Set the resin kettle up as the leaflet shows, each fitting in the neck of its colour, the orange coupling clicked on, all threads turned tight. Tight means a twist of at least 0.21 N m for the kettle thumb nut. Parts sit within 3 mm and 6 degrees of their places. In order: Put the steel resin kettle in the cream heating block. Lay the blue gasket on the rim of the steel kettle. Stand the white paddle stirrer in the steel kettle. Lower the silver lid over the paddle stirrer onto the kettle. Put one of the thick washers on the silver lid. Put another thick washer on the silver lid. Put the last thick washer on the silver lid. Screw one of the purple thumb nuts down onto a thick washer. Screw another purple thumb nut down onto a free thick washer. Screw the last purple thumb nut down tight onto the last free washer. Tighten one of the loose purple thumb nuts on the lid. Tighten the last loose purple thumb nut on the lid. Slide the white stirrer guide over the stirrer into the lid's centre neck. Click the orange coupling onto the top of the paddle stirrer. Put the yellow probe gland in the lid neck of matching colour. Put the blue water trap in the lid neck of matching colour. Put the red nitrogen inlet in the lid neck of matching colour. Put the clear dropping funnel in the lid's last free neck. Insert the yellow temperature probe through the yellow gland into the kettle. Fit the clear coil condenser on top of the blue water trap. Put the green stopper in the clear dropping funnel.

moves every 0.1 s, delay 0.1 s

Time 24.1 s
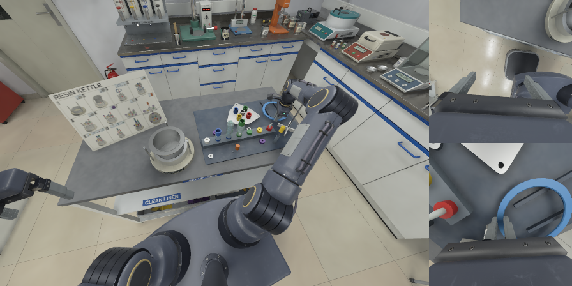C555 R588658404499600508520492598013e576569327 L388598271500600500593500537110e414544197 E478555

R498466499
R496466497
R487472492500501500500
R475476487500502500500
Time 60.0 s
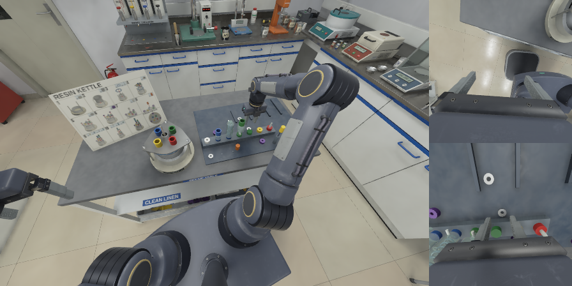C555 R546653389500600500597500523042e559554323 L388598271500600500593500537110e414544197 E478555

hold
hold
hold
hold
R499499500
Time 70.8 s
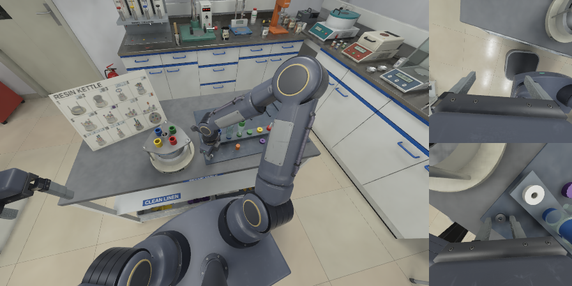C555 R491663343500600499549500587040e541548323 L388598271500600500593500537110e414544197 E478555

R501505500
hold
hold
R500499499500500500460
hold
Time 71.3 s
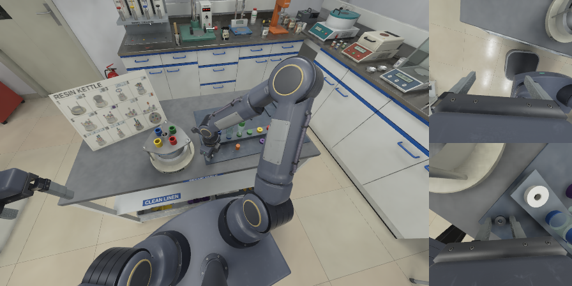C555 R491665343500600499549500587040e540549323 L388598271500600500593500537110e414544197 E478555

hold
hold
hold
hold
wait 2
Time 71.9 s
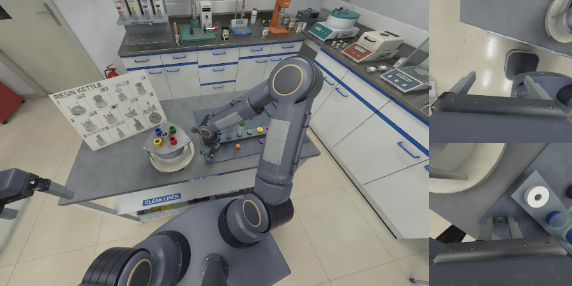C555 R490665343500600499549500587024e540549324 L388598271500600500593500537110e414544197 E478555

hold
hold
R501485499
R499470499
R491459498
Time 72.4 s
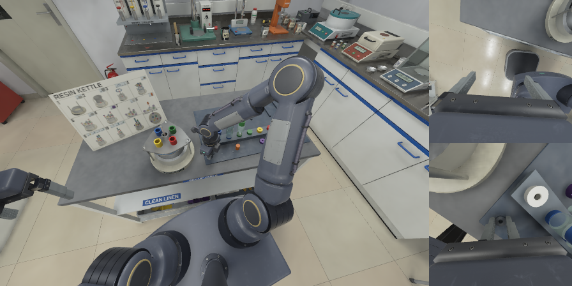C555 R491661343500600499549500587024e543546320 L388598271500600500593500537110e414544197 E478555

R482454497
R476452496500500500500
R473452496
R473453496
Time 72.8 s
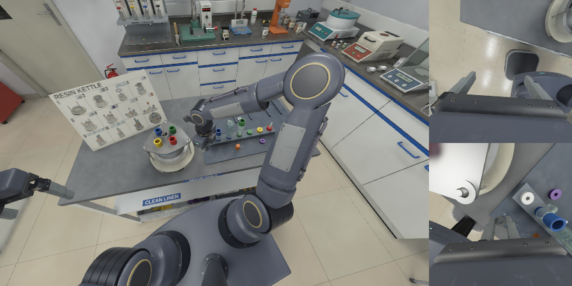C555 R482641342500600500549500587024e543542313 L388598271500600500593500537110e414544197 E478555

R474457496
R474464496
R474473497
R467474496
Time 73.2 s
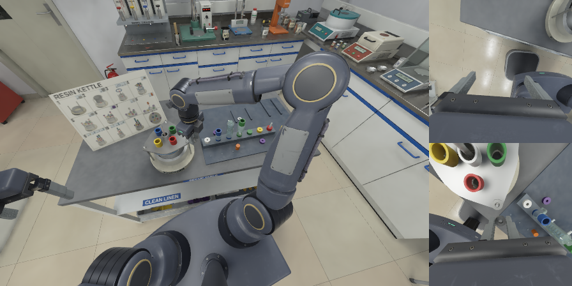C555 R471624341500600500549500587024e538541312 L388598271500600500593500537110e414544198 E478555

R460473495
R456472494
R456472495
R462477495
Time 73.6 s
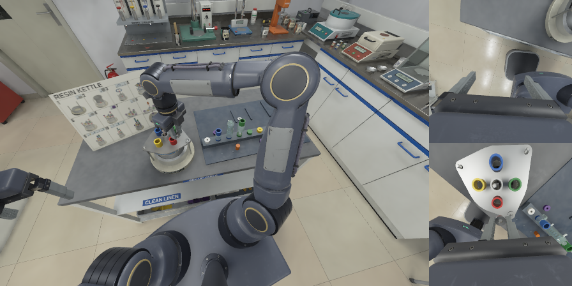C555 R453612339500600500549500587024e525544316 L388598271500600500593500537110e414544197 E478555

R467484496e471509507
R471496496
R471508497
R465519496
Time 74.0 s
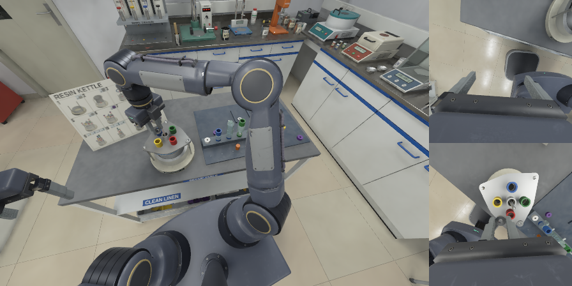C555 R438608337501600500549500587024e512548318 L388598271500600500593500537110e414544197 E478555

R459525495
R462523495
R472517496
R485509498
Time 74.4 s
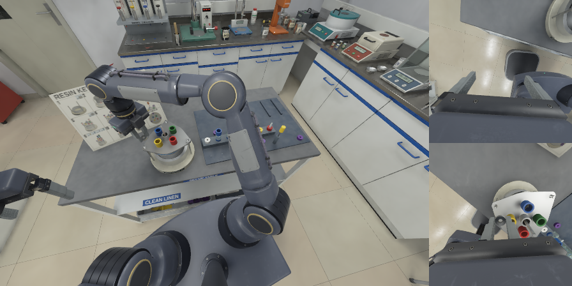C555 R422617336501600500549500587024e497556319 L388599271500600500593500537110e415544197 E478555

hold
R501499500
hold
R502501499
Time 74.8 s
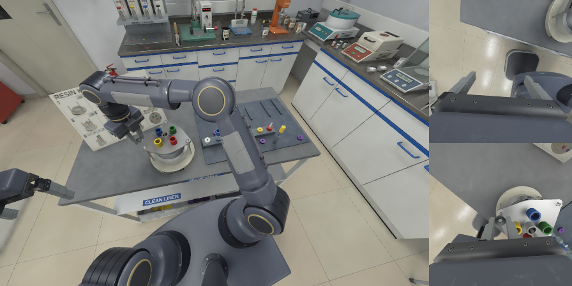C555 R419619336500600500549500587024e496557320 L388598271500600500593500537110e414544197 E478555

R504508498
R505515498
R504517498
R502515499
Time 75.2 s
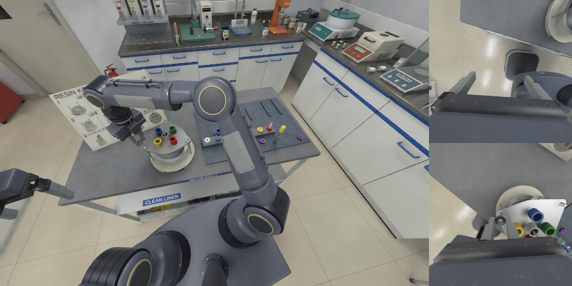C555 R420624335500600500549500587024e497557320 L388598271500600500593500537110e414544197 E478555

R502512500
R502510500
R501509499
R501509499
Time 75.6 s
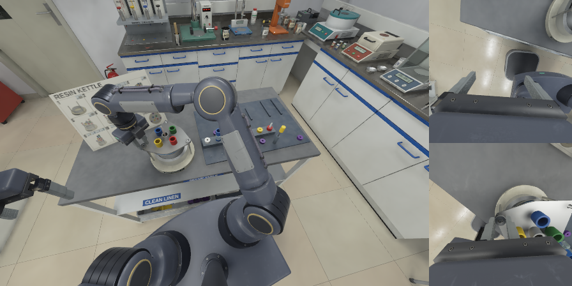C555 R420629335500600500549500587024e496558321 L388598271500600500593500537110e414544197 E478555

R501506499
hold
hold
R501501499500500500511
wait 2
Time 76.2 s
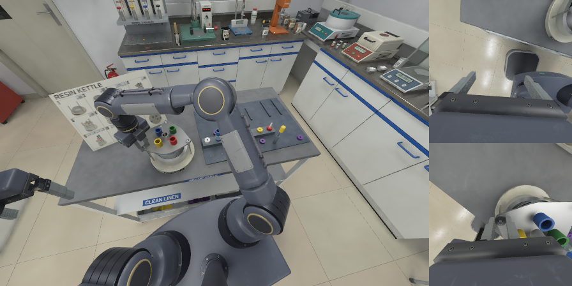C555 R420631335500600500549500587024e496558322 L388599271500600500593500537110e414544197 E478555

hold
hold
R501498500500500501500
hold
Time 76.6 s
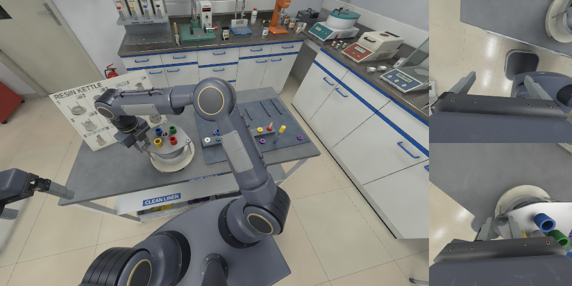C555 R420631335500600500549500587035e496558322 L388598271500600500593500537110e415544197 E478555

hold
hold
R502486499
R503471501500500500505
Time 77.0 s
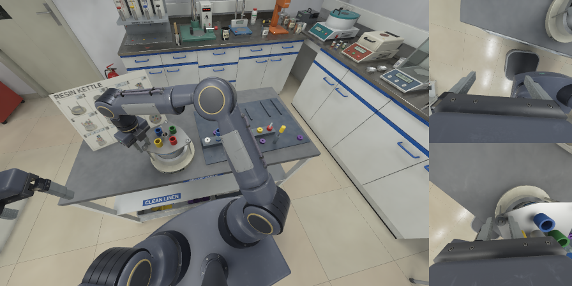C555 R420629335500600500549501587035e497557321 L388598271500600500593500537110e415544197 E478555

R511461506500499500500
R520458511500497500500e517491500
R528460516500496500500e523490503
R530469518500496500500
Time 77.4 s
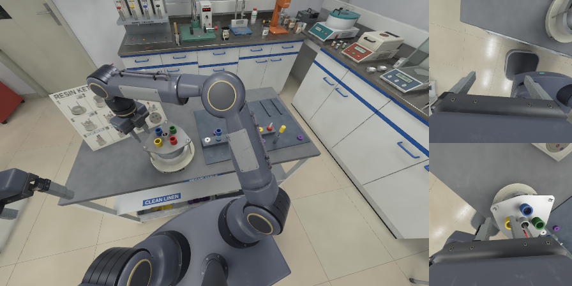C555 R427612340500600500546501589040e504553321 L388598271500600500593500537110e414544197 E478555

R527479516
R523489514500498500500
R528495517500497499500
R535498522500496499500
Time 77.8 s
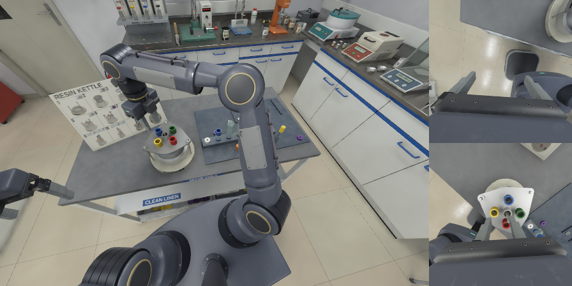C555 R439606347500600500542500591040e513550322 L388599271500600500593500537110e415544197 E478555

R535500521500496500500
R530502518500496500500
R530507518500496500500
R534514521500496500500
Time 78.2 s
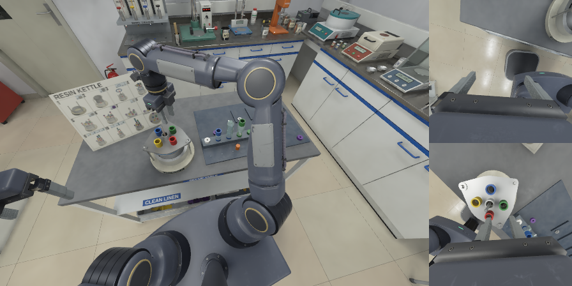C555 R452608356500600499537501593040e523549323 L388598271500600500593500537110e414544197 E478555

R539518524500496500500
R541521525500495500500
R542522526500495500500
R543522527501495500500
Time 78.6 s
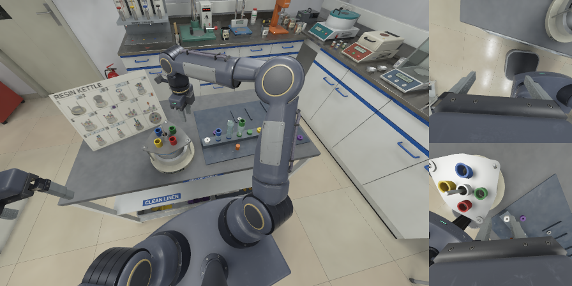C555 R469617367500600499530501595040e534549324 L388598271500600500593500537110e414544197 E478555

R543522526501495500500e523506506
R543523526500495500500
R543523527500495500500
R542522526500495500500
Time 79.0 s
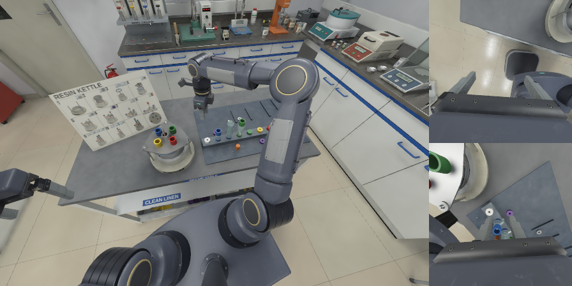C555 R487627378500600499522501597040e544552326 L388598271500600500593500537110e414544197 E478555

R543522526501495500500
R542522526501495500500
R542523527500495500500
R542523527500495499500
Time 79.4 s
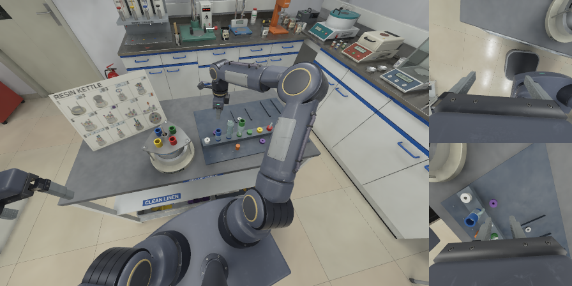C555 R506637390500600499515501599040e550556330 L388598271500600500593500537110e414544197 E478555

R543523526501495499500
R542522526501495500500
R541522526501495500500
R541522526500495500500
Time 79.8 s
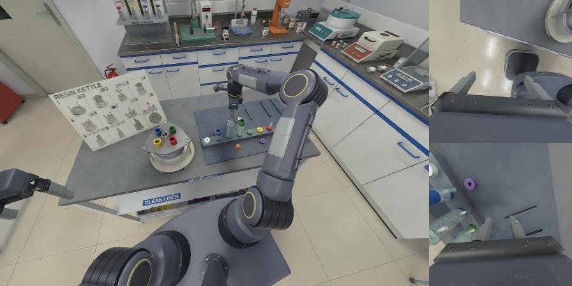C555 R524647401500600500507500600040e556564334 L388598271500600500593500537110e414544197 E478555

R535518521500496500500e512522512
R527514516501497500500
R515507508
R505501502
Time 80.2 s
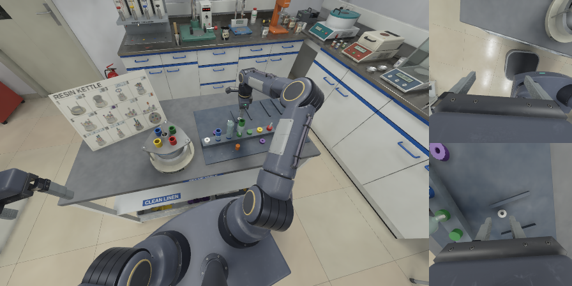C555 R536654408500600500502500600040e560571338 L388598271500600500593500537110e414544197 E478555

hold
hold
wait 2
R499499499
hold
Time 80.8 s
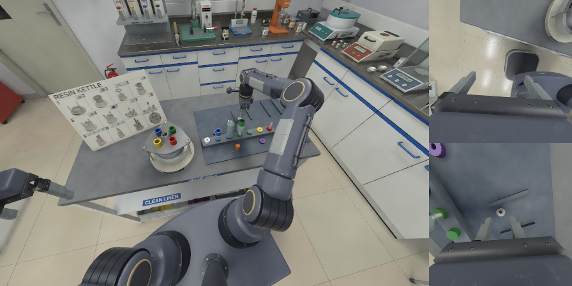C555 R536653409500600500502500600040e560571338 L388598271500600500593500537110e414544197 E478555

R499499499
hold
hold
hold
R499509500
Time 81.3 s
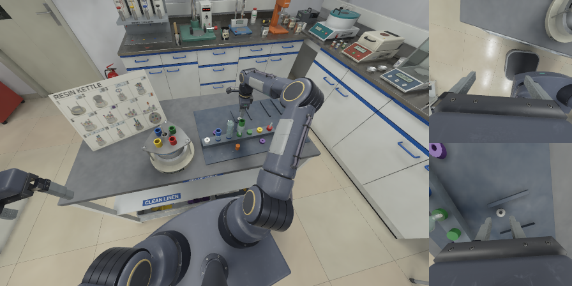C555 R535653409500600500502500600040e560571338 L388598271500600500593500537110e414544197 E478555

R498518500500499500500
R498521500
R500518500
R501514499
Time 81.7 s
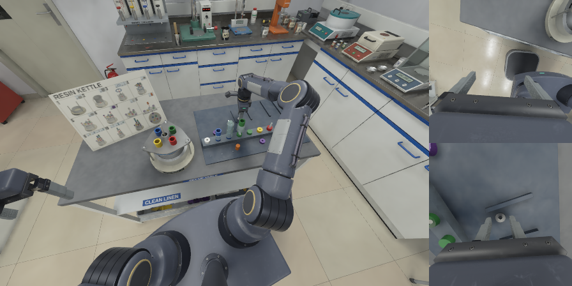C555 R535662409500600500501500600040e559574340 L388598271500600500593500537110e414544197 E478555

R500511499
R500506499
hold
hold
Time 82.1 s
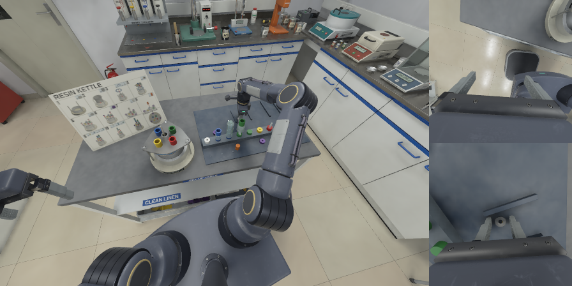C555 R535665409500600500501500600040e559575341 L388598271500600500593500537110e414544197 E478555

R500499499500500500460
hold
hold
hold
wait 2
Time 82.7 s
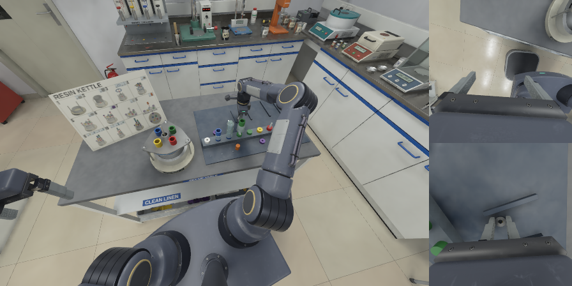C555 R535665409500600500501500600023e559575341 L388598271500600500593500537110e414544197 E478555

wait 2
R500485499
R498471498500501500500
R488466494500502500500
R475471490500503500500
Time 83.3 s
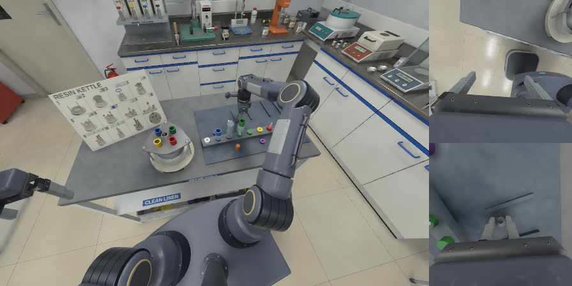C555 R534657408500600500503500600023e558571339 L388598271500600500593500537110e414544197 E478555

R463476486500504500500
R454480482500506500500
R450481480500507500500
R450482480499506500500e481491498
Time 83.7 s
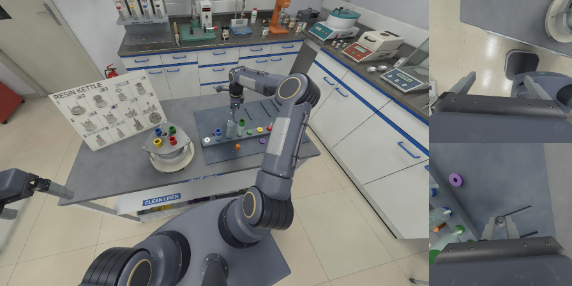C555 R517647402500600500510500599023e550564336 L388598271500600500593500537110e414544197 E478555

R452482481500506501500e481493499
R451482481500506501500e478493499
R451482481500506500500e476494499
R450482480500506500500
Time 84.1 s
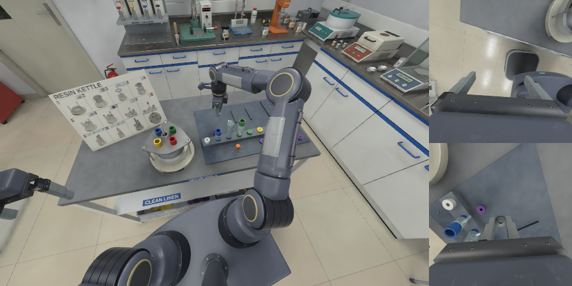C555 R495640395500600500519500598023e542561336 L388598271500600500593500537110e414544197 E478555

R450482480500507500500
R451482481500507500500
R450482480499506500500
R451482481500506501500
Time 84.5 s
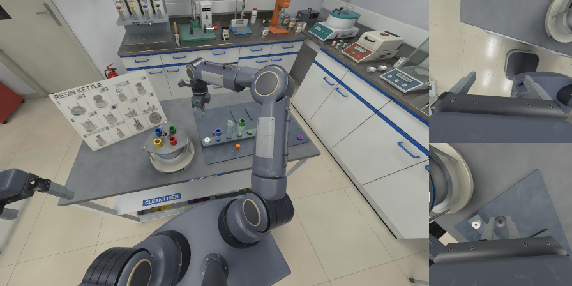C555 R473632387500600500529500596023e529560335 L388598271500600500593500537110e414544197 E478555

R451482481500506501500
R451482481500506500500
R451482481500506500500
R453483481500506501500
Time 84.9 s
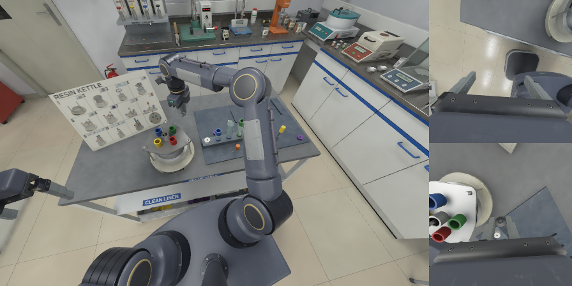C555 R452625379500600500538500593023e513561333 L388598271500600500593500537110e414544197 E478555

R460485484500505501500
R468488487500504500500
R484494493500503500500
hold
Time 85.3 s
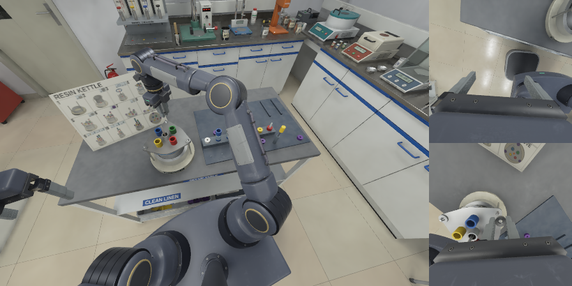C555 R435619373500600499544501590023e501564331 L388598271500600500593500537110e415544197 E478555

R502499500
hold
R502500499
R504508498
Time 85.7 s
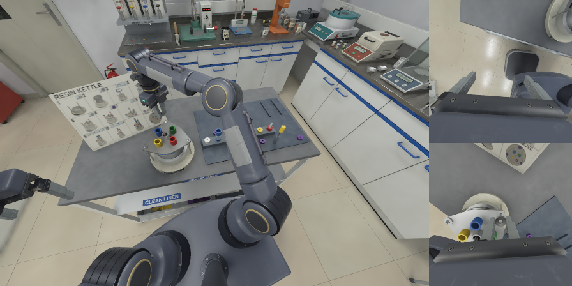C555 R435619373500600499545501589023e501564331 L388598271500600500593500537110e414544197 E478555

R507516497
R506518498e508502506
R503516499
R501513500
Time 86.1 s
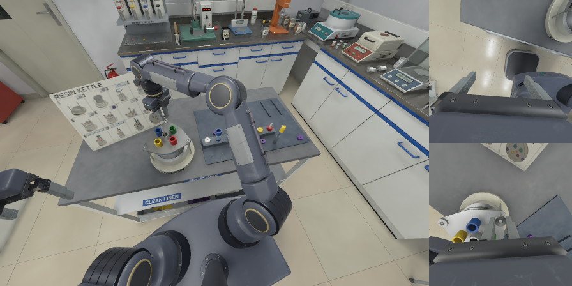C555 R437626372500600499545501589023e504564332 L388598271500600500593500537110e414544197 E478555

R501510499
R501510499
R501510500
R501506500
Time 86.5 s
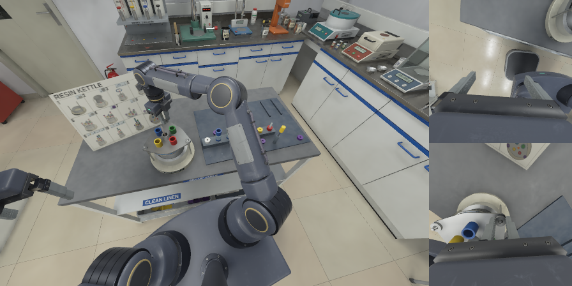C555 R437631372500600499545501589022e504565333 L388598271500600500593500537110e414544197 E478555

hold
hold
R502500499500500500513
hold
hold
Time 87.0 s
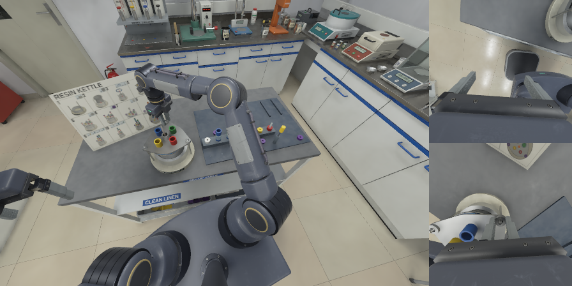C555 R437631372500600499545501589022e504565333 L388598271500600500593500537110e414544197 E478555

hold
R501500500
hold
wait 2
R501486499
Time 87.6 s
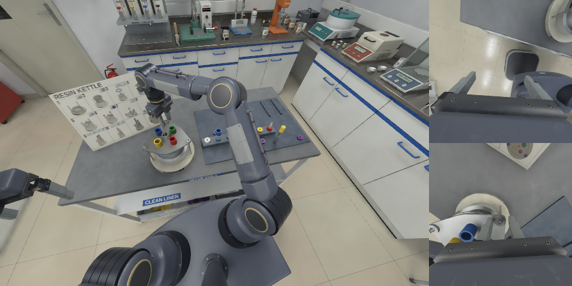C555 R437632372500600499545501589035e504565333 L388598271500600500593500537110e414544197 E478555

R503473499501500500507
R510470499
R520477499500499500500
R536487500
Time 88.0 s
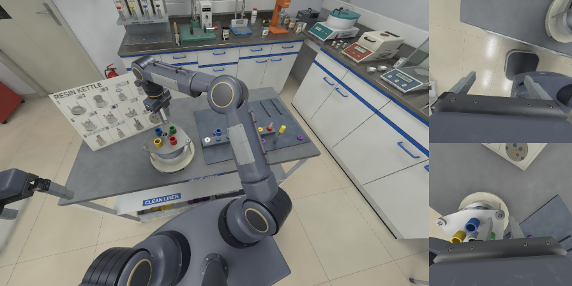C555 R439622372500600500545500590035e508561331 L388598271500600500593500537110e415544197 E478555

R548496500
R556500500500499500500
R556501500
R555501500500499500500
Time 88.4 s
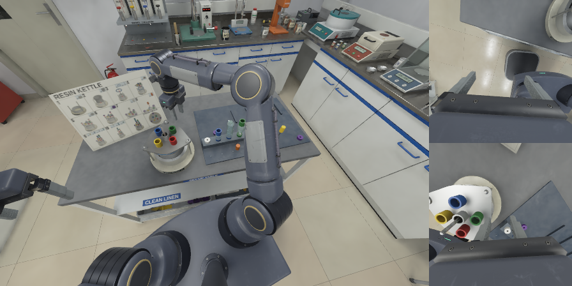C555 R459620372500600500543500590042e527552328 L388598271500600500593500537110e414544197 E478555

R555501500500499500500e542488488
R556501500
R557501500500499500500
R554501499
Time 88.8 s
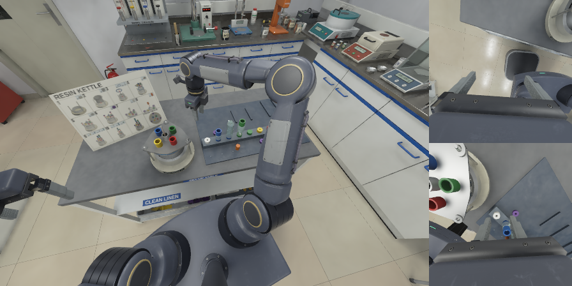C555 R483621372499600500542500591042e544547320 L388599271500600500593500537110e414544197 E478555

R555501500500499499500
R555501500
R556501500500499500500
R555501499500498500500
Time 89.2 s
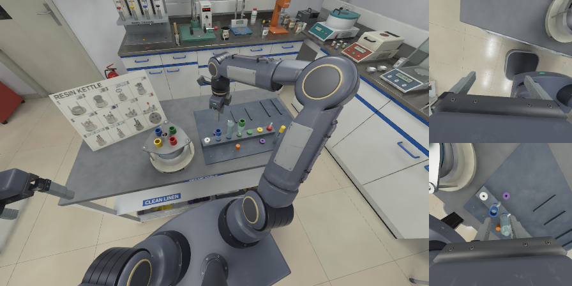C555 R507622372500600501541500591042e554543311 L388599271500600500593500537110e414544197 E478555

R555501499
R554502500
R554503500500499500500
R555503500
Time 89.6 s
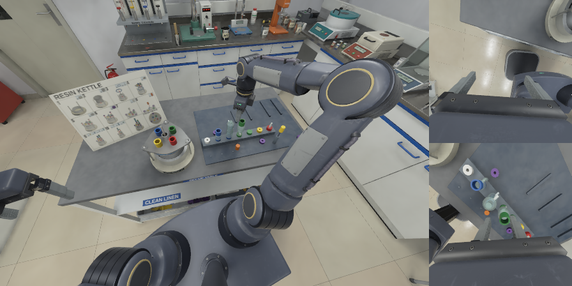C555 R530623372499600500539500592042e560541302 L388598271500600500593500537110e414544197 E478555

R555502500500499499500
R554503500500499499500
R554503499
R555503499500499500500
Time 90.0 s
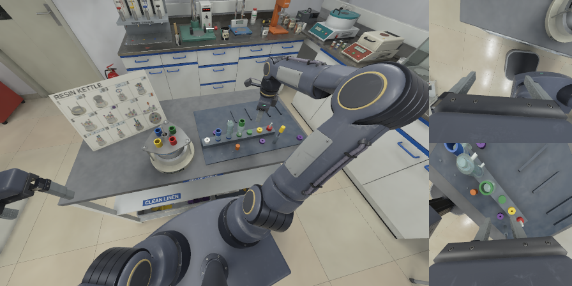C555 R554625372500600500537500593042e563541298 L388598271500600500593500537110e414544197 E478555

R555503500
R555504500500499499500
R554505500500499499500
R551511500
